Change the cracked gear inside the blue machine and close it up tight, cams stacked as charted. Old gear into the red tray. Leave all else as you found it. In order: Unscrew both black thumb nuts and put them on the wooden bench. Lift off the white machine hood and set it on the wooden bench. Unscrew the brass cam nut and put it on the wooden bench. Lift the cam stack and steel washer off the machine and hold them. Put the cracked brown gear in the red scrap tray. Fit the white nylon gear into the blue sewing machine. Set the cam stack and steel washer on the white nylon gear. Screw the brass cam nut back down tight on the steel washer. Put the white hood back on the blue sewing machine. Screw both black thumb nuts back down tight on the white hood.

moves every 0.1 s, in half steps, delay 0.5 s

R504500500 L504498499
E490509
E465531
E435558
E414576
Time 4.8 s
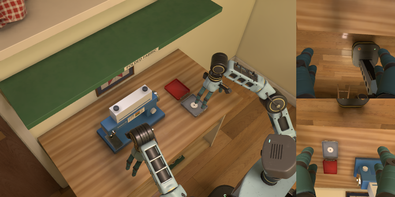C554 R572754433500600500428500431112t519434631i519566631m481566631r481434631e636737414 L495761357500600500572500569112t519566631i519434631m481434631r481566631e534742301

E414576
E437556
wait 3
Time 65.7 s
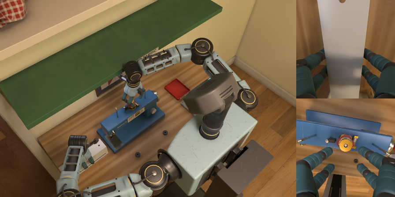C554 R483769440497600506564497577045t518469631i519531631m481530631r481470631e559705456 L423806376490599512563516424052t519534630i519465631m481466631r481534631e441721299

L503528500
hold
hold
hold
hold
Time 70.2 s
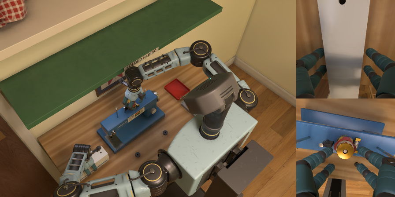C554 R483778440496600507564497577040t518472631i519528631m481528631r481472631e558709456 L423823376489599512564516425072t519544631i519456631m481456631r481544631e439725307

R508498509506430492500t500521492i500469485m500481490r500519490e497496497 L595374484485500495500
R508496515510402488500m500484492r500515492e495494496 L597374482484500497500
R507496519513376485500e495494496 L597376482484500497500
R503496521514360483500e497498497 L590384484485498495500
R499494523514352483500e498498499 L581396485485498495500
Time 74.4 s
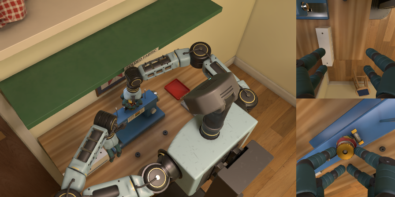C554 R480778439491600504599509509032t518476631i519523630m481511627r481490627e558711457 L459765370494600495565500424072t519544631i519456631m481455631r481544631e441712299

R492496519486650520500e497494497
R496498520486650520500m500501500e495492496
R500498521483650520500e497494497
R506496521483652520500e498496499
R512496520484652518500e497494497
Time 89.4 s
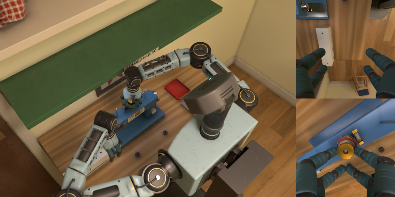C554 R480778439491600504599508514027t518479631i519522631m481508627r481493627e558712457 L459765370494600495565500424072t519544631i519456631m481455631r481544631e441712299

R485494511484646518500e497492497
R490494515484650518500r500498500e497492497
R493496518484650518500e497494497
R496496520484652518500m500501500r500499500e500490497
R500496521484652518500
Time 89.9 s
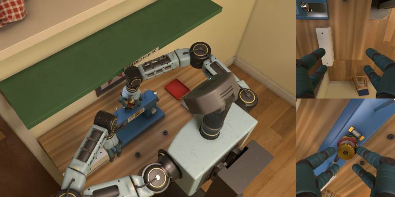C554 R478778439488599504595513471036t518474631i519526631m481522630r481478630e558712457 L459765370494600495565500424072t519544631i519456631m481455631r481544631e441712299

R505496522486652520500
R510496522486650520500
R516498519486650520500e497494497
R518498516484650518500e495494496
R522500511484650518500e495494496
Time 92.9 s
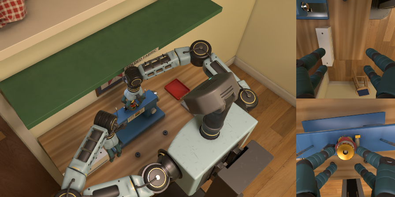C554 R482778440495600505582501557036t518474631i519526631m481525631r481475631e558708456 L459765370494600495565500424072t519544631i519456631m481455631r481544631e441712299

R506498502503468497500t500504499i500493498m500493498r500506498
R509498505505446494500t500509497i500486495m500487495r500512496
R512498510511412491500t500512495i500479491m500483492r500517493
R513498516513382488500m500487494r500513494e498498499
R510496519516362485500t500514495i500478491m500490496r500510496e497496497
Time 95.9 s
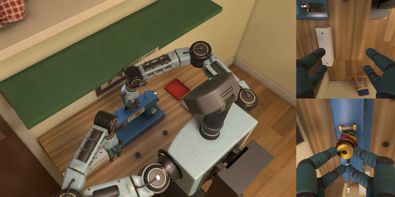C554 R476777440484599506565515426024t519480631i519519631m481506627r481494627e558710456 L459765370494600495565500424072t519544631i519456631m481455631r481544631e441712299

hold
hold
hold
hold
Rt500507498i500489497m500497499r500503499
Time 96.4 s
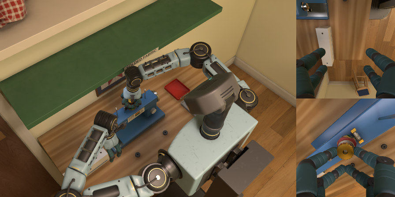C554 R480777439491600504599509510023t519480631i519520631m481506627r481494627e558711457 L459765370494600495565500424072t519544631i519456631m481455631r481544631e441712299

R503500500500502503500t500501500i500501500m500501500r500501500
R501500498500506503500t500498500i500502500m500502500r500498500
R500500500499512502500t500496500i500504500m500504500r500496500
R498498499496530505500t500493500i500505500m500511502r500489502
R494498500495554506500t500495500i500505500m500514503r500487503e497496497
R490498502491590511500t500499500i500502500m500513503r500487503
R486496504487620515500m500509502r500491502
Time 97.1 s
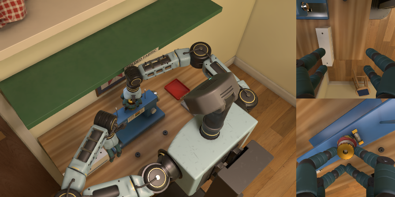C554 R480777439491600504599508515026t519479631i519521631m481507627r481493627e558712457 L459765370494600495565500424072t519544631i519456631m481455631r481544631e441712299

R485494508484640518500i500499500m500506501r500494501e498494499
R485494514484650518500e500488497
R489494517484654518500m500502501
R492494519484656518500
R496496520483656520500e497494497
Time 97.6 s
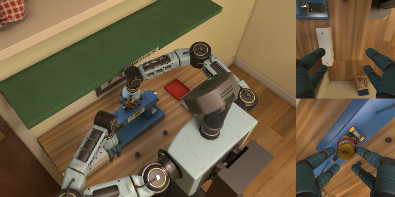C554 R478777439488599504597512480037t519474631i519527631m481521630r481479630e558711457 L459765370494600495565500424072t519544631i519456631m481455631r481544631e441712299

R502496523483656520500e497492497
R507496522483654520500e497492497
R512496520484654518500e495494496
R516498519484656518500e495496496
R518498516484656518500e497498497
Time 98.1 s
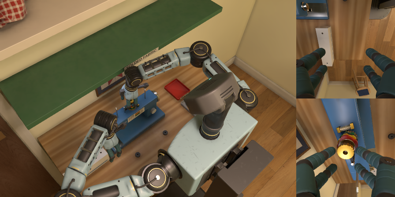C554 R475776442482598510528514405035t519475631i519526631m481525631r481475631e558710456 L459765370494600495565500424072t519544631i519456631m481455631r481544631e441712299

R522500511484656518500e497498497
R525500508486654520500e497496497
R527502502486656520500e497496497
R525500498485656521500e498498499
R525502492483656520500e498498499
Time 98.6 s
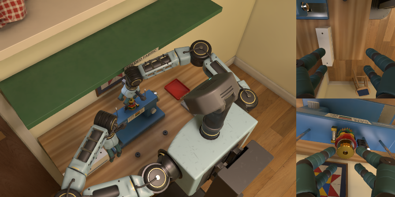C554 R476776446485597518428501431035t519475631i519526631m481525631r481475631e558708456 L459765370494600495565500424072t519544631i519456631m481455631r481544631e441712299

R523502488483654520500
R519502484484654518500
R514502480484654518500
R511502478484656518500e496506499
R507502477484648518500e500502500
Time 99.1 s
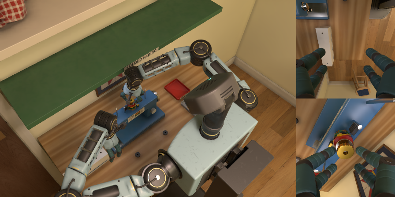C554 R481776447493598520406486533035t519475631i519526631m481525631r481475631e558707456 L459765370494600495565500424072t519544631i519456631m481455631r481544631e441712299

R504502483488608514500
hold
hold
R503498500
hold
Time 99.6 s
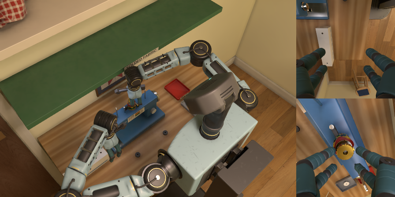C554 R484777444498599513487487598035t519475631i519526631m481525631r481475631e558708456 L459765370494600495565500424072t519544631i519456631m481455631r481544631e441712299

hold
Rt500505500i500494500m500495500r500504500
R504498501500498500500
R504498501500494500500t500505500i500494500m500495500r500504500
R504498501501488498500t500499500i500495500m500495500r500504500
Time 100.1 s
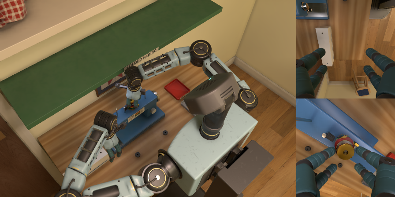C554 R484777442498599510524491597035t519475631i519526631m481525631r481475631e558708456 L459765370494600495565500424072t519544631i519456631m481455631r481544631e441712299

R505498504503470497500i500499500r500504501
R505498507505446494500t500503499i500495498m500497499r500502499
R502496513509414489500t500510497i500488496m500490496r500509497e497498497
R500496516512386486500t500514496i500481493m500484493r500515494e497496497
R496494517514366483500t500514496i500479492m500484493r500515494e497498497
R493494518514358483500t500514496i500479492r500511496e498498499
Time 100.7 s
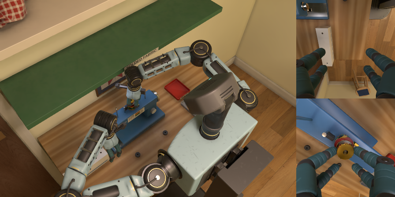C554 R484777442498599510520490598028t519477631i519521632m481519631r481480631e558708456 L459765370494600495565500424072t519544631i519456631m481455631r481544631e441712299

R489494517514356483500m500494498e498498499
R485494514516354485500i500478491m500495498r500505498e498496499
R484494510516354485500
R482496506517354483500
R482496500517354483500
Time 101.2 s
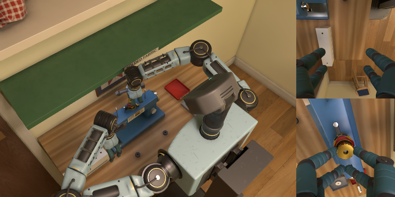C554 R483777445497599516453485587024t519480631i519520631m481505626r481493627e558708456 L459765370494600495565500424072t519544631i519456631m481455631r481544631e441712299

R483496496516354485500e502502501
R484498491514354483500e500502500
R485498487514354483500e500502500
R487498484516354482500e496506499
R492498482517354483500e497506500
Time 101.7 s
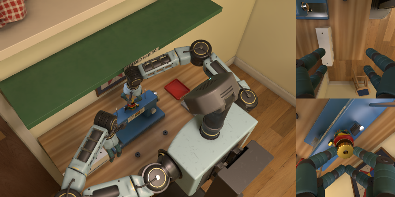C554 R480776448490598520401490503024t519480631i519520631m481505626r481493627e558707456 L459765370494600495565500424072t519544631i519456631m481455631r481544631e441712299

R496500480517354483500e497508500
R501502480516354485500e499508502
R504502480514354483500
R508504481514354483500
R511504483516354482500
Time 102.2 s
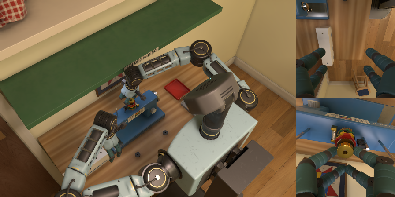C554 R476776445483597516445504416023t519480631i519519631m481505626r481493627e558708456 L459765370494600495565500424072t519544631i519456631m481455631r481544631e441712299

R516504485516354485500e497506500
R520500488516354485500e502502501
R521498491515362486500
R517498496510400488500
hold
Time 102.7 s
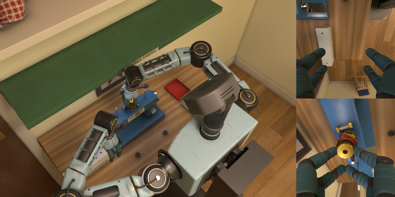C554 R475776441483598508544515411023t519480631i519519631m481505626r481493627e558710457 L459765369494600495565500424072t519544631i519456631m481455631r481544631e441712299

R506496500503478497500
hold
R503498500502498501500
R502498501
hold
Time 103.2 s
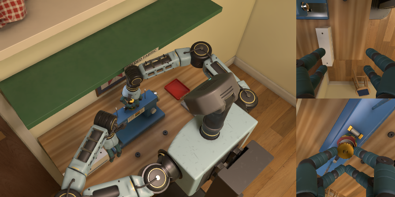C554 R479776439488599503597512480023t519480631i519519631m481505626r481493627e559711457 L459765370494600495565500424072t519544631i519456631m481455631r481544631e441712299

R510484501 Lt500489500i500512500m500512500r500488500
R523460501500502500500
R557444501498508499500 L509500521t500489500i500512500m500512500r500488500e492488525
R604446502497516497500e585464536 L520502554503500500500t500497499i500506499m500505499r500494499e485474561
R642452503495522496500e618466543 L532504595504500501500t500489498i500516497m500516497r500484497
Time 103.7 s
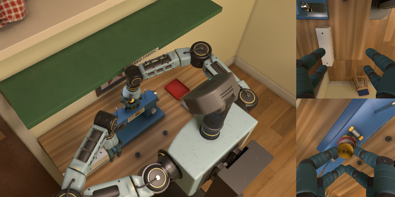C554 R479776439489599504598512486023t519480631i519519631m481505626r481493627e559711457 L459765370494600495565500424072t519544631i519456631m481455631r481544631e441712299

R666462505494526495500e637474540 L541504630507500501500t500495499i500506499m500506499r500494499
R673466503494526495500e647482531 L546506652507500501500t500500501i500498501m500499501r500502501
R675472502494528495500 L548508662510500501500t500504501
R670488501492530494500 L550510663511502499500i500495501r500505501
R667516501492532494500 L551510665513502500500m500498500
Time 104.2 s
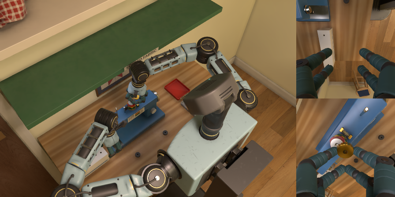C554 R488768439489599504597511481023t519480631i519519631m481505626r481493627e565707460 L460765374494600495565500424047t519532631i519469631m481468631r481531631e440711302

R648556500492536494500 L553508663514502502500
R616600499495538496500 L553508663517500504500e555502636
R577634500497536497500 L548508654519500506500e561502620
R541656498497532497500 L542510636519500506500
R518664497498530499500e486556507 L531518603515500505500
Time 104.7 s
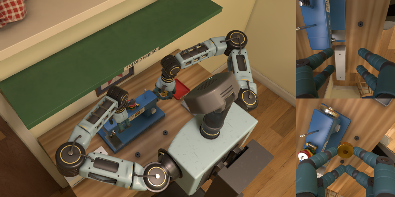C554 R522763440491600502592509462023t519480631i519519631m481505626r481493627e596704466 L468767405494600499565504424044t519530631i519470631m481470631r481530631e439705333

R505668497501528498500e464554511 L519530567e532512543
R501666496501526498500i501479492e453558512 L508532533e518520528
R498662496500524500500e448562508 L504522514504502501500
R498644496502522501500
R500620497502520501500 L501502498
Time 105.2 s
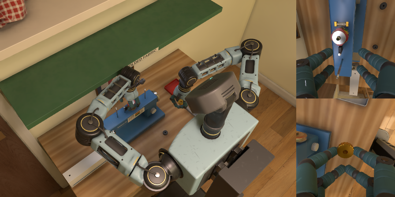C554 R541786441493600500580506441023t519480631i519519631m481505626r481493627e616715465 L478769436491599508564512424044t519530631i519470631m481470631r481530631e449705360

R500592497502516501500
R498572499
R498560499
R498552499
R500538497
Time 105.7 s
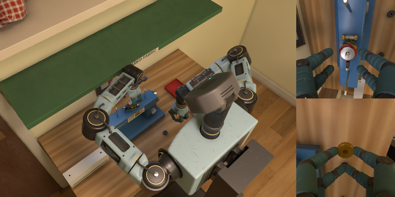C554 R541818441494600501569505427023t519480631i519519631m481505626r481493627e607726467 L479773443490599512564515424045t519530631i519470631m481470631r481530631e454708367

R500522497
hold
hold
hold
hold
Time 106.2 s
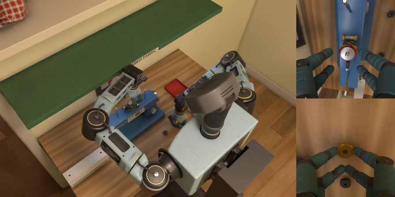C554 R541833441494600502564505424023t519480631i519520631m481505626r481493627e602734466 L479773443490599512563516424045t519530631i519470631m481470631r481530631e454708367

hold
hold
L498500496
hold
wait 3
Rt500507498i500489497m500497499r500503499 L500518497
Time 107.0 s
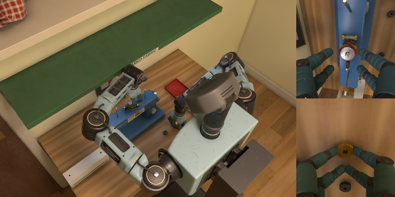C554 R541835441494600502564505424023t519480631i519519631m481505626r481493627e601736466 L479773443490599512563516424045t519530631i519470631m481470631r481530631e454708367

Rt500499500i500499500m500501500r500501500 L500538497
Rt500498500i500502500m500502500r500498500 L500550497
R501496498t500497500i500505500m500504500r500496500 L500548497
R501470498t500491500i500512500m500515502r500485502 L500544497
R501442498t500485499i500518500m500522504r500479503 L501542496498500499500
R500428497t500491500i500511500m500521504r500480503 L500538497494500495500
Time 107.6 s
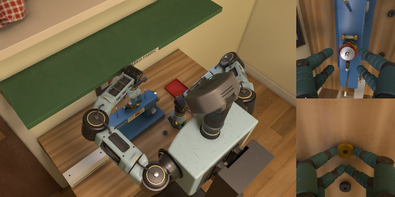C554 R541835441494600502564506424024t519479631i519519631m481506626r481493627e601736466 L479775443490599512563516424045t519530631i519470631m481470631r481530631e454708367

R500434497i500505500m500515502r500486502 L500536497491500489500
R500456497 L498524499
Rm500505500
Rr500498500 L500502497498500499500
R500496497
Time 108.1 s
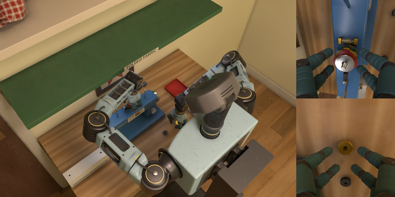C554 R541830441494600502564506424050t519466631i519532631m481522629r481477630e603734466 L479785443490599511564515424045t519530631i519470631m481470631r481530631e454713368

hold
Rr500499500
hold
hold
R497498497 L501500498
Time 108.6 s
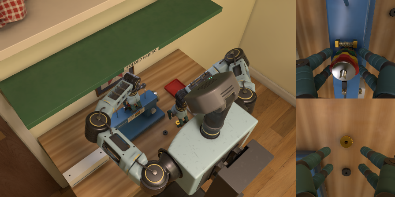C554 R541823441494600502564506424053t519466631i519534631m481533631r481467631e606730466 L479789443495600507564509424045t519530631i519470631m481470631r481530631e454716369

hold
hold
R498500496
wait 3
Lt500488500i500512500m500512500r500488500
L497498497
Lt500488500i500512500m500512500r500488500
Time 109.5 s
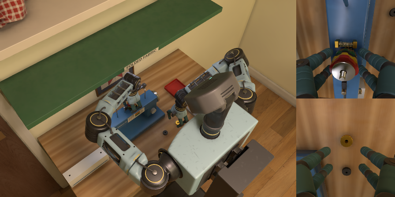C554 R541822441494600502564506424053t519466631i519534631m481534631r481466631e605730466 L479789443494600507564509424045t519530631i519470631m481470631r481530631e455716369

Lt500499500i500503500m500503500r500497500
Lt500496498i500506498m500504498r500496498
Lt500491496i500513495m500509496r500491496
Lt500492497i500510496m500508497r500492497
Lt499492497i500511496m500507497r500492497
Lt499491497i500512496m500508497r500491497
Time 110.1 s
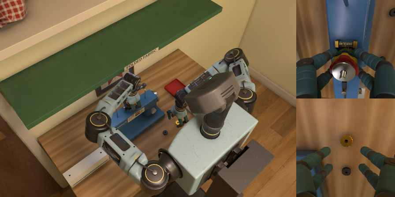C554 R541823441494600502564506424053t519466631i519534631m481534631r481466631e605730466 L479788443495600507564509424027t519521632i519478632m481480631r481520631e455716369

Lt499490497i500514495m500509497r500490496
hold
hold
L498484496505500504500
R500498497500498500500 L500466494508500506500
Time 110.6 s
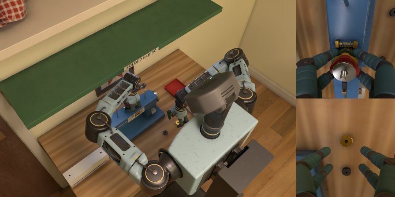C554 R541823441494600502564506424053t519466631i519534631m481534631r481466631e605730466 L479789443495600507564509424024t519520631i519480631m481483630r481517630e455716369

L500446494509500508500
L500432494509500508500
L498424493
L499422489
L501426477497500497500
L503434463492500494500
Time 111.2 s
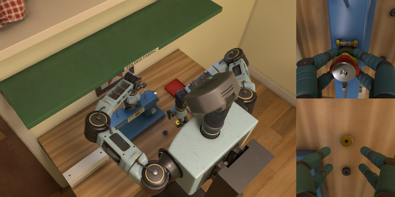C554 R541823441494600502565505424053t519466631i519534631m481534631r481466631e605730466 L479786443493599509564512424024t519520631i519480631m481483630r481517630e454715369

L496446449491500492500t500492497i500513495m500508497r500493497
R498494499500504500500 L481460442491498492500t500491497i500514495m500510497r500491497
R490468502497526503500 L460474437
R479436506494552508500 L444486433
R468400510488582514500e528468498 L431494433
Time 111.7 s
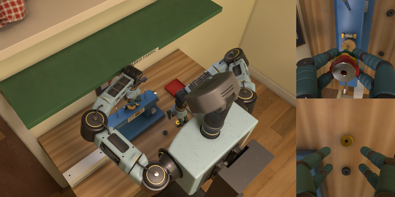C554 R541822441494600502565505424053t519466631i519534631m481534631r481466631e605730466 L479771441491599512564515424023t519520630i519480631m481483630r481517630e453708366

R460376513487602518500e531460498 L427498432
R453360512489614522500 L427498432
R446358511492622525500 L427498432e473502424
R431364510496626526500 L425498434e477502425
R416374509500630524500 L427498435e481504426
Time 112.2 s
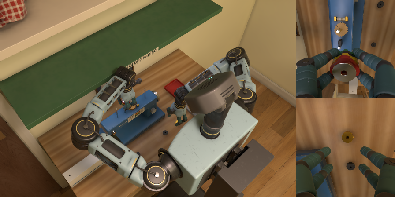C554 R538817442492600501551505414053t519466631i519534631m481534631r481466631e606729466 L473765430494600507564509424023t519520630i519480631m481484630r481517630e447705356

R400392506504634517500 L425500434e484508426
R388408505502636510500 L427500435e489506427
R374424503502638504500 L430498437e492508433
R364436499502638504500 L436498443
R358446497505636507500 L447498452
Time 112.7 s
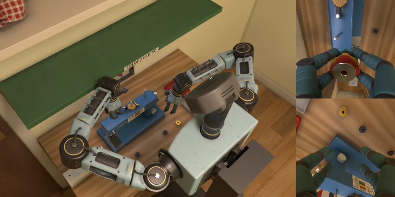C554 R527789445479597508472502404053t519466631i519534631m481534631r481466631e610721466 L458765416495600507565509424023t519520630i519480631m481484630r481517630e440706340

R359454495508632509500e323486427 L457498461
R380466495508616512500e356486425 L469498468
R408478497507596511500 L478498476
R440500499505562510500 L489498485499500502500
R467518501
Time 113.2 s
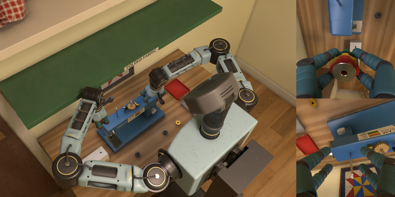C554 R503773447492596526405501468053t519466631i519534631m481534631r481466631e581715466 L443765404495600507565509424023t519520630i519480631m481484630r481517630e438707325

R487522502
R497516503
hold
hold
hold
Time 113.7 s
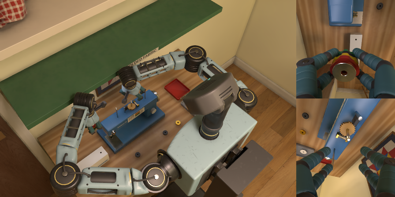C554 R482768446507595530407496536053t519466631i519534631m481534631r481466631e553713453 L437765399495600507564509424023t519520630i519480631m481484630r481517630e437709318

hold
hold
hold
hold
L504496501
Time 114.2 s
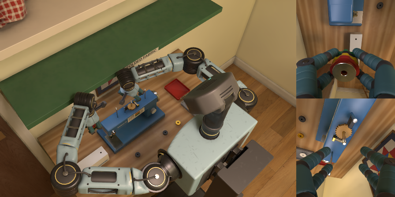C554 R481770447507595531408494538053t519466631i519534631m481534631r481466631e551715451 L437765399494600507564509424023t519520630i519480631m481484630r481517630e437709318

R507498501 L506496502
hold
hold
Li501515494r501492498
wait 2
R501522498
R501544498
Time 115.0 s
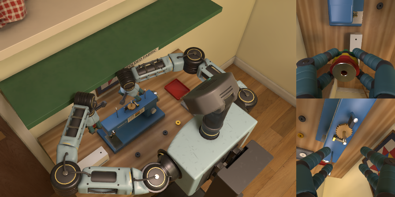C554 R481770447507595531408494538053t519466631i519534631m481534631r481466631e551715452 L437765399494600507565509424023t519520630i519480631m481484630r481517630e437709319

R503558500 Li501514495r501491497
R503558500
R503554500498500499500
R503552500497500497500
R503550500494500495500 L504498498
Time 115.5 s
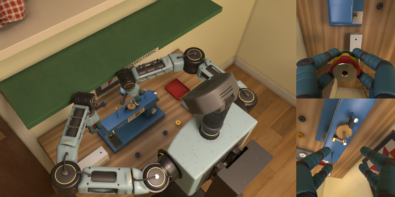C554 R481773447507595531408494538053t519466631i519534631m481534631r481466631e551716452 L437765399494600507565509424023t519520630i519481630m481484630r481517630e437709319

R503544500492500494500
R503530500492500494500
R503516500
hold
hold
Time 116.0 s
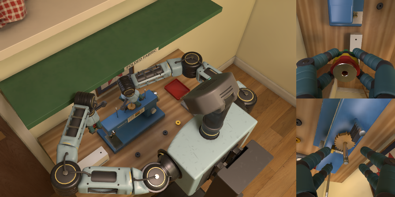C554 R481784447508595530408496539053t519466631i519534631m481534631r481466631e550721451 L437765399494600507564509424023t519520630i519481630m481484630r481517630e437709319

hold
Rt500506500i500494500m500494500r500506500
Rt500512500i500488500m500488500r500512500
Rt500512500i500488500r500512500
Rt500505500i500495500m500495500r500505500
